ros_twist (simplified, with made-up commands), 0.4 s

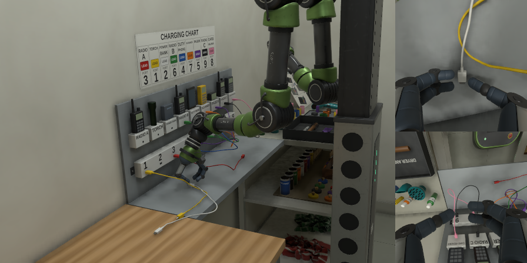R 334 -435 281, 23 0 -97, 1 100 0, 21, tips 0 -19 130, 12 19 130, -12 18 130. L 463 147 22, 3 -6 -100, 48 88 -3, 22, tips 0 20 130, 12 -19 131, -12 -18 130. Base. Camera -310 1416 646, 48 -83 -27, -87 -49 -6

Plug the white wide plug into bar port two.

right_twist: {linear: {x: 0.000, y: 0.000, z: 0.000}, angular: {x: 0.00, y: 0.00, z: 0.00}}
right_gripper: {position: 0.021}
right_thumb: {thumb_x: 0.000, thumb_y: 0.000, thumb_z: 0.000}
right_index: {index_x: 0.000, index_y: 0.000, index_z: 0.000}
right_middle: {middle_x: 0.000, middle_y: 0.000, middle_z: 0.000}
left_twist: {linear: {x: -0.002, y: 0.001, z: -0.046}, angular: {x: 0.00, y: 0.00, z: 0.00}}
left_gripper: {position: 0.022}
left_thumb: {thumb_x: 0.000, thumb_y: 0.000, thumb_z: 0.000}
left_index: {index_x: 0.000, index_y: 0.000, index_z: 0.000}
left_middle: {middle_x: 0.000, middle_y: 0.000, middle_z: 0.000}
cmd_vel: {linear: {x: 0.000, y: 0.000}, angular: {z: 0.000}}
